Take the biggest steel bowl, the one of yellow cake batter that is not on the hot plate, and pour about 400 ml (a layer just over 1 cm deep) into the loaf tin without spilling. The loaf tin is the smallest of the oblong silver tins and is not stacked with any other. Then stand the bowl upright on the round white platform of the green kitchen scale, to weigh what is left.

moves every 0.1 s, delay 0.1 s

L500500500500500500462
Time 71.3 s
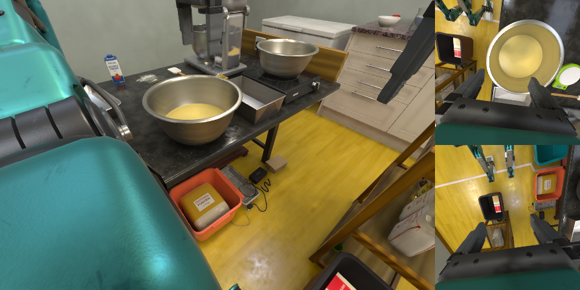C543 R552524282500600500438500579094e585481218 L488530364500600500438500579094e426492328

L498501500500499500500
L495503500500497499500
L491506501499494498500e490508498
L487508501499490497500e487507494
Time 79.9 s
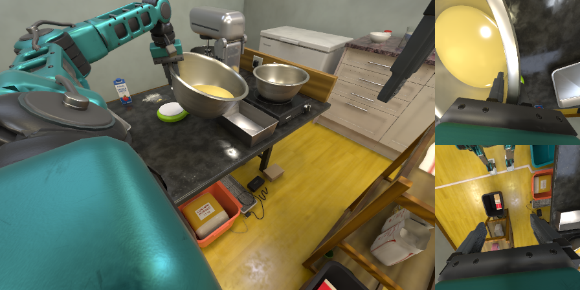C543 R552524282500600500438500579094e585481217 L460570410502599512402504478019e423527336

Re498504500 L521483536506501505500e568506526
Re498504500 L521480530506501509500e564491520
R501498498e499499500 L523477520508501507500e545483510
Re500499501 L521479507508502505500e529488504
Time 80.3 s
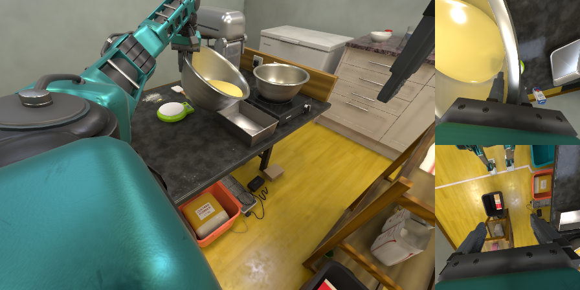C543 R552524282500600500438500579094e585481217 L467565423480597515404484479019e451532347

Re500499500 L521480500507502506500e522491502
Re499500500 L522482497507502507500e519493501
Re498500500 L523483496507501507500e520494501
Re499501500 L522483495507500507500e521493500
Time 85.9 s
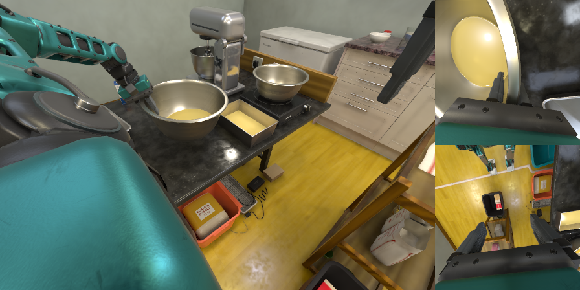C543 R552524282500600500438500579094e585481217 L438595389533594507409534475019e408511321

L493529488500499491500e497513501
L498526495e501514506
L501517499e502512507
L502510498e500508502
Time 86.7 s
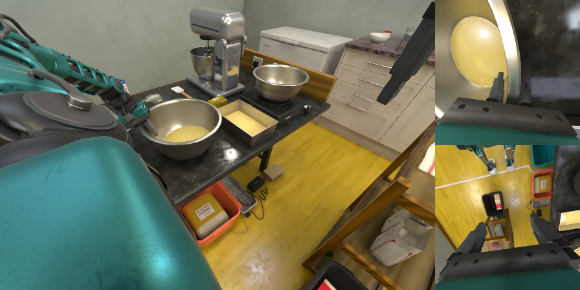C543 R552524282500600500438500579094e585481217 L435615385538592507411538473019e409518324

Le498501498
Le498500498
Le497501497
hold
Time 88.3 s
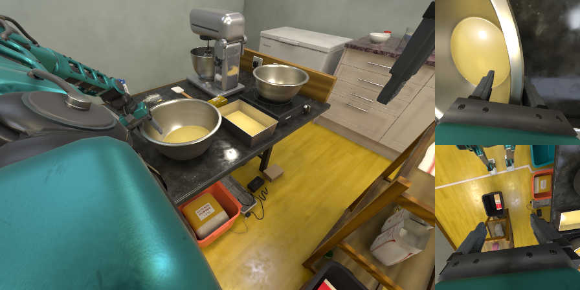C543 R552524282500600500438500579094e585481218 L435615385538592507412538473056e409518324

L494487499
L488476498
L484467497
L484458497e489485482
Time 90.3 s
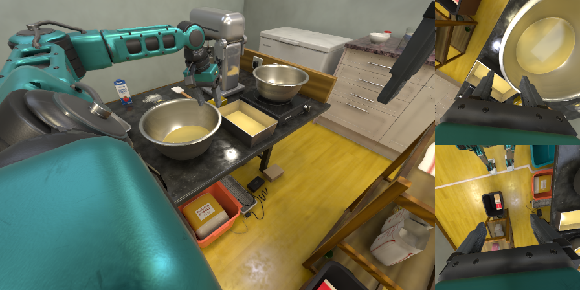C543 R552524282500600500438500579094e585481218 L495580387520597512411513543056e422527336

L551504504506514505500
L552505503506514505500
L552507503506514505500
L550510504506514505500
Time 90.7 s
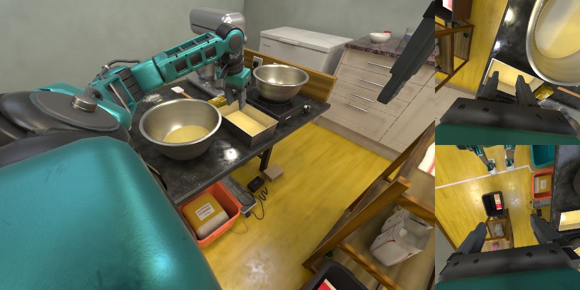C543 R552524282500600500438500579094e585481218 L518582389516597516422503562038e443546344

L549512504506513504500
L545520505505512504500
L539529505504510503500
L525536505503506501500
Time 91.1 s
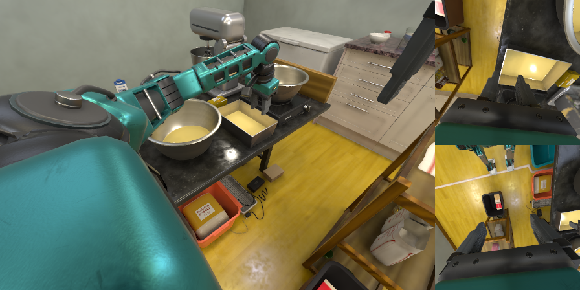C543 R552524282500600500438500579094e585481218 L538590391513597521435492576038e465551346

L512539505e512509497
L504533505
L502522503
L501511501
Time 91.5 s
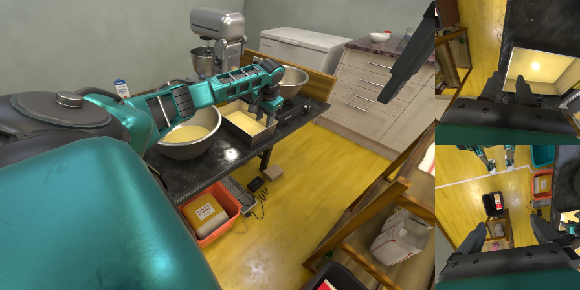C543 R552524282500600500438500579094e585481218 L544604393513597522438490578038e473555344

hold
hold
hold
hold
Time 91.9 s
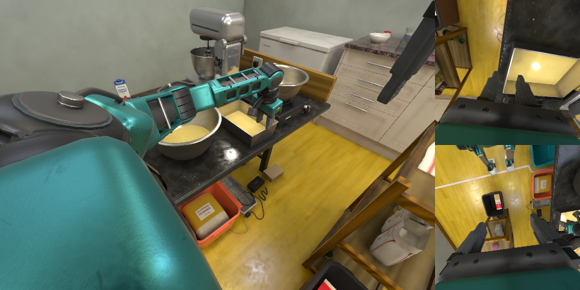C543 R552524282500600500438500579094e585481218 L544606393513597522438491578038e473556344

L499501500
hold
L499501500
hold
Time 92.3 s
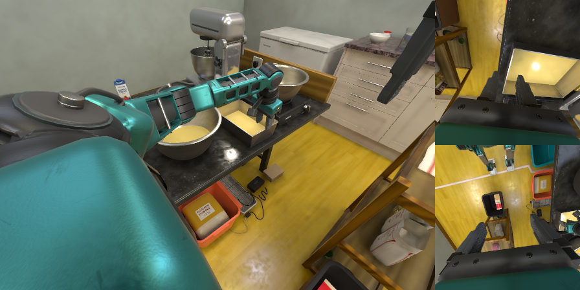C543 R552524282500600500438500579094e585481218 L544606393513597522438491578038e473556344

hold
L501506502
L501514503
L503523505
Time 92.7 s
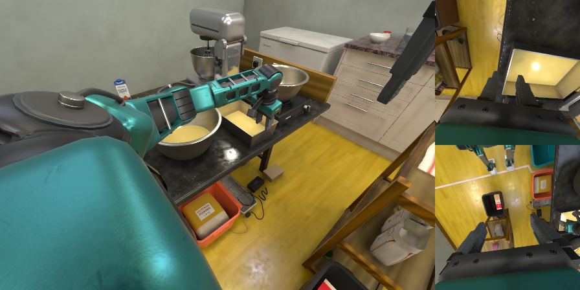C543 R552524282500600500438500579094e585481218 L544608393513597522438491578038e473556343

L504529507500500500486
L504532508
L504532507
L503525505
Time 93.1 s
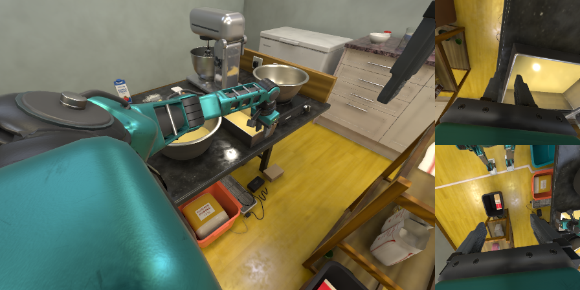C543 R552524282500600500438500579094e585481218 L545621396513597522438491578027e478560341

L502516504
L501508503
hold
hold
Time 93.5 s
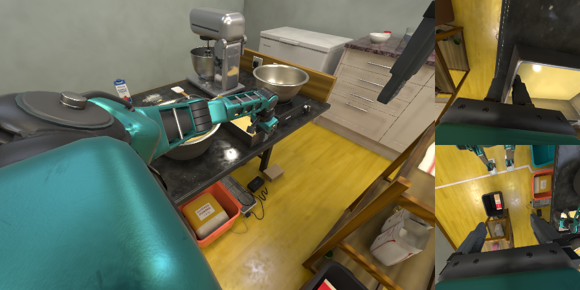C543 R552524282500600500438500579094e585481218 L546627398513597522438491578024e483562339

L500499500500500500476
hold
hold
hold
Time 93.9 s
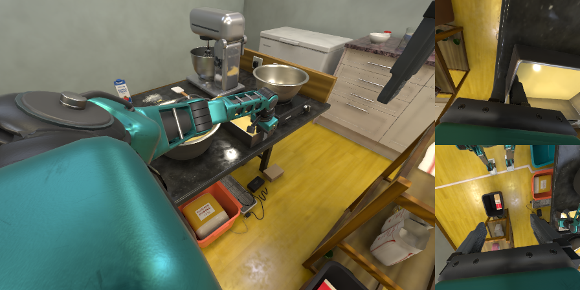C543 R552524282500600500438500579094e585481218 L546627398513597522438490578010e483562339

hold
hold
hold
hold
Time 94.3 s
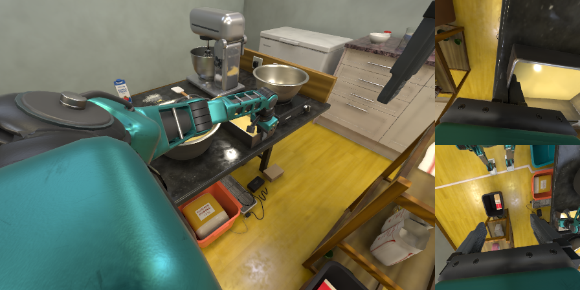C543 R552524282500600500438500579094e585481218 L546627398514597521438492578007e483561339

L500495500
L500488500
L500476500
L501466500
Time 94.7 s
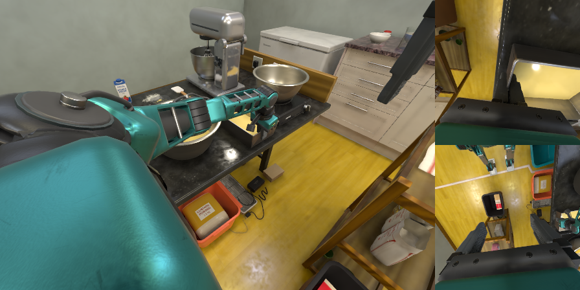C543 R552524282500600500438500579094e585481217 L546625397514597520438493578008e482561339

L502456499
L500452499
L501452498
L501454496
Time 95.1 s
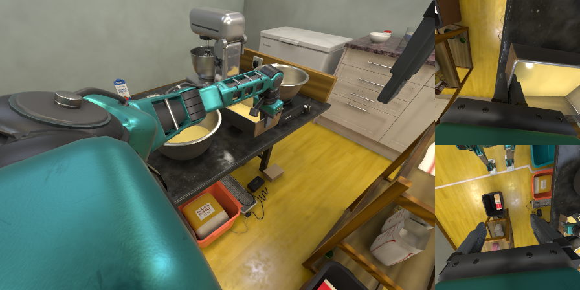C543 R552524282500600500438500579094e585481218 L546607396514597520437493578008e479556342

L501454494e495484507
L499455493e495483507
L497460492
L496467491
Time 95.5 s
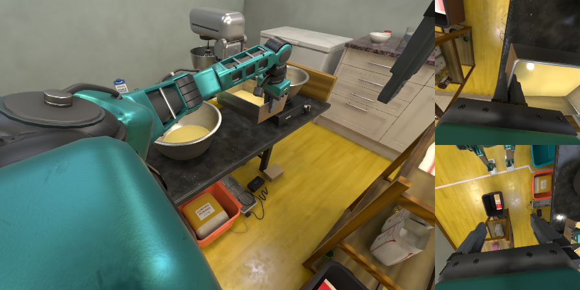C543 R552524282500600500438500579094e585481218 L547588393514597520437493578008e477550345

L497476493
L497483495
L498490498
hold
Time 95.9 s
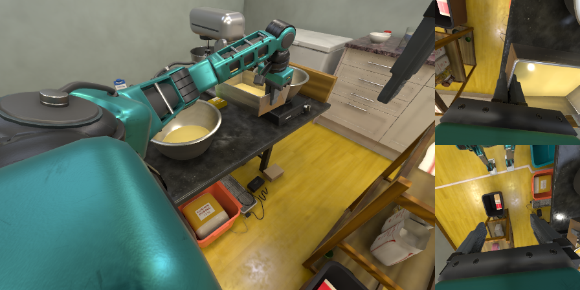C543 R552524282500600500438500579094e585481218 L545580390514597520438493578008e475547346

L500497500
L500497500504500502500
hold
L500497500504500502500
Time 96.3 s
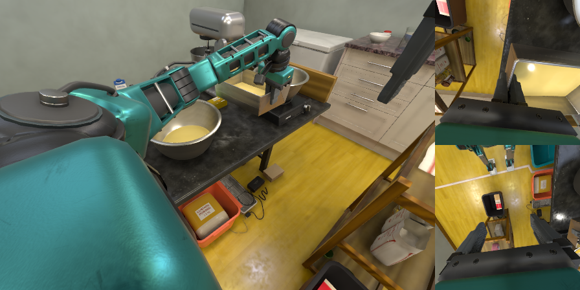C543 R552524282500600500438500579094e585481218 L545580391514597521438492578008e475547346

L500497500504500502500
L500497499504500502500
L499497499
L499497500
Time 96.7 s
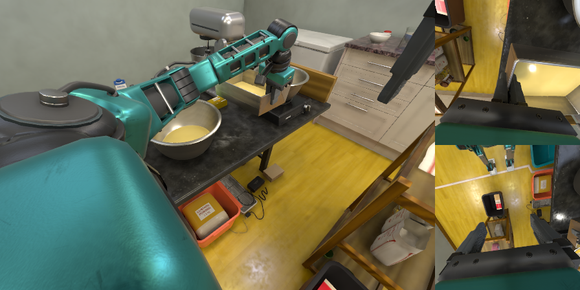C543 R552524282500600500438500579094e585481218 L546580390513597522438491578008e475547346

L499497501503500502500
hold
L498495497503500501500
L496492493503500500500
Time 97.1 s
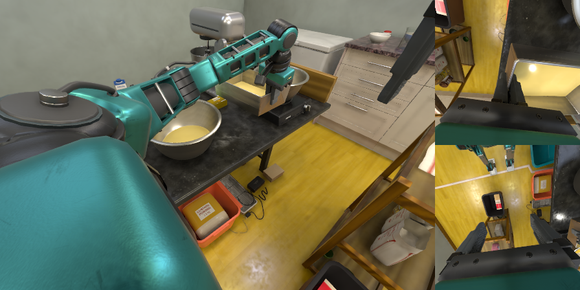C543 R552524282500600500438500579094e585481217 L545580390513597522438491578008e475547346

L492488488503500498500
L488484482502500496500
L484481477501500495500
L482478472500501493500
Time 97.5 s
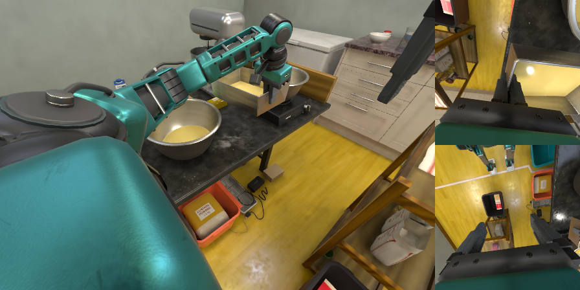C543 R552524282500600500438500579094e585481217 L542575384519596521437495577008e468548346

L480479468500501492500
L478482466500500492500
L477486465499500492500e454489494
L476490465499501492500
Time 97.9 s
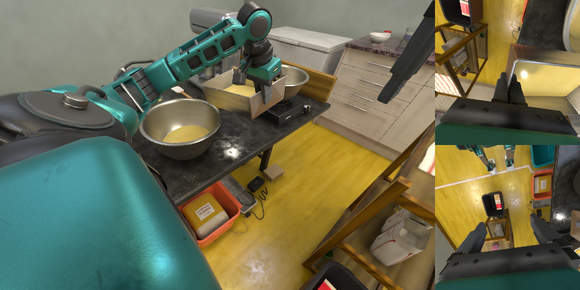C543 R552524282500600500438500579094e585481218 L533568370533593517437508577008e452547346

L476493469499500492500
L479492475498500491500
L485491483498501492500
L490489493499501493500
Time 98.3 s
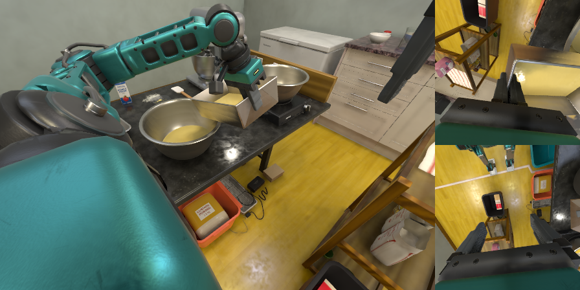C543 R552523282500600500438500579094e585481218 L524565357547588511440522577008e430537340

L494489500501500495500
L496491502502499497500
L497494501502499498500
hold
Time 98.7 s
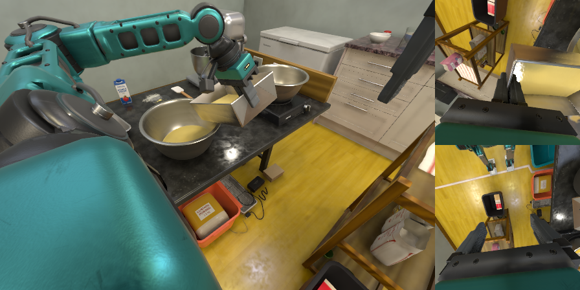C543 R552523282500600500438500579094e585481218 L522562357554584509442530576008e422525336

hold
hold
hold
hold
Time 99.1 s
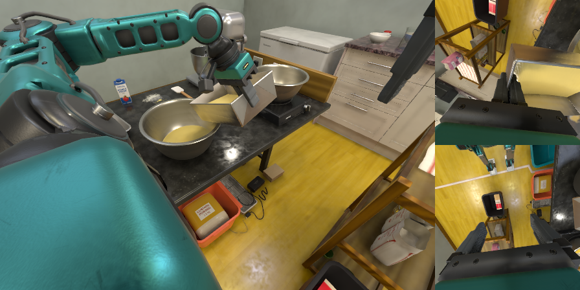C543 R552523282500600500438500579094e585481218 L522562357555583509442530576008e421524335

hold
hold
hold
hold
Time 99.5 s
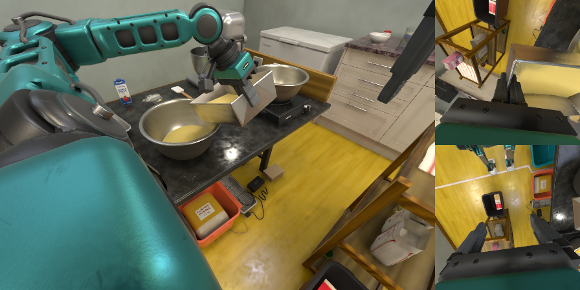C543 R552523282500600500438500579094e585481218 L522562357555583509442530576008e421524335

hold
hold
hold
hold
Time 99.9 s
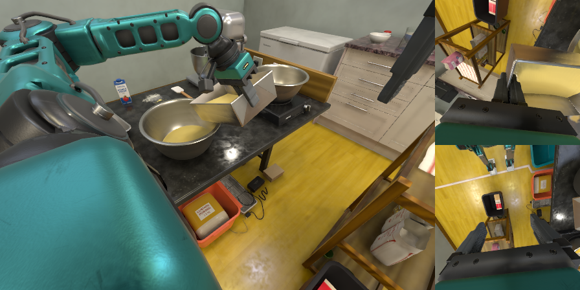C543 R552523282500600500438500579094e585481218 L522562357555583509442530576008e421524335

hold
hold
hold
hold
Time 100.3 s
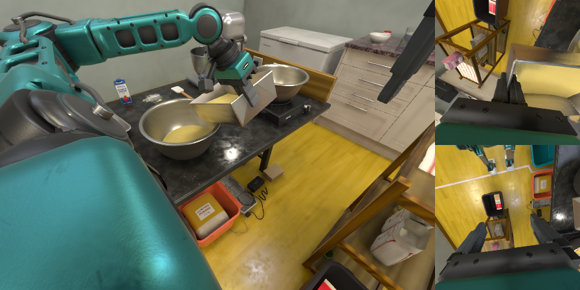C543 R552523282500600500438500579094e585481218 L522562357555583509442530576008e421524335

hold
hold
L497496500502500500500
L496494501502500498500
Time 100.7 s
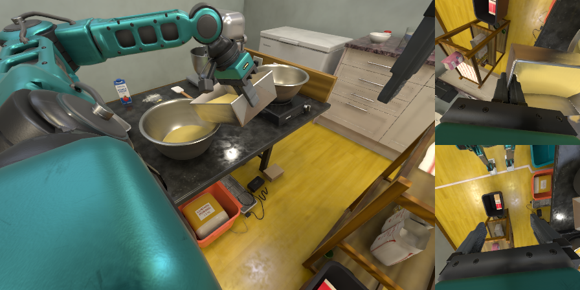C543 R552523282500600500438500579094e585481218 L522562357555583508442531576008e421524335

L496493501502500498500
L495493501502501498500e493482492
L495492501501500497500
L495491502501500497500
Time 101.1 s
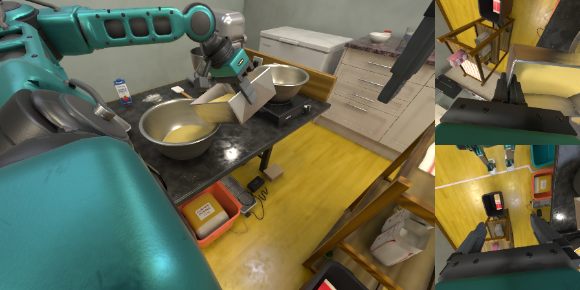C543 R552523282500600500438500579094e585481218 L521560357559580506444535575008e418518332

L495492501502500497500
L495493502502500498500
hold
hold
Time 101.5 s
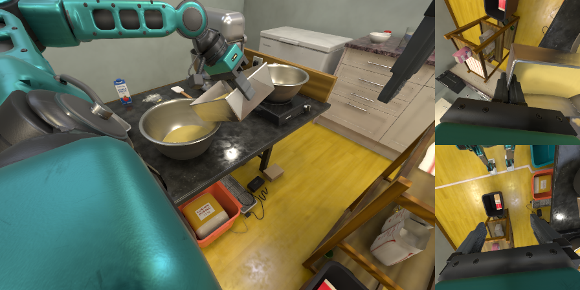C543 R552523282500600500438500579094e585481218 L519557358564577505446540574008e415513329

hold
hold
hold
hold
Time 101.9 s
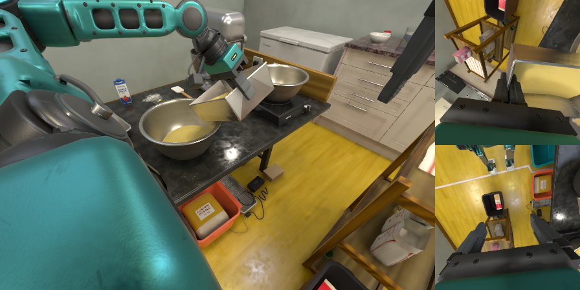C543 R552523282500600500438500579094e585481218 L519557358564577505446540574008e415513329

hold
hold
hold
hold
